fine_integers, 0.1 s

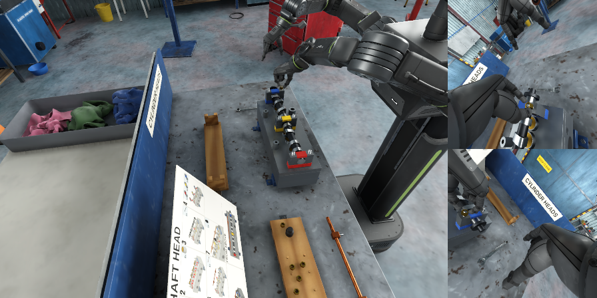R 453 -330 252, 0 0 -100, 96 27 0, 57, tips 13 -9 104, 13 85 105, 5 36 62, -8 34 55, -18 33 50. L 444 -173 203, 4 -4 -100, -70 71 -5, 5, tips 13 -28 104, 13 -53 105, 5 -38 53, -8 -36 47, -18 -35 43. Base. Camera 710 674 773, 0 -68 -73, -99 9 -9
45272,-32981,25173,-19014,-25001,9,5679,1302,-868,10385,1271,8493,10516,506,3648,6193,-842,3399,5515,-1779,3291,5012,44439,-17344,20253,-11855,28875,-736,495,1301,-2768,10407,1340,-5282,10499,534,-3763,5276,-838,-3630,4702,-1828,-3461,4250,0,0,0

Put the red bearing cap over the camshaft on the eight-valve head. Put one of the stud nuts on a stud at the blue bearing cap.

45252,-32952,25191,-19016,-25007,13,5676,1309,-867,10403,1272,8640,10446,507,3651,6176,-844,3401,5512,-1755,3291,5026,45196,-14125,22063,-12741,28482,-702,914,1300,-2413,10408,1341,-5492,10503,533,-3716,5476,-843,-3540,4798,-1770,-3384,4330,12,6,1
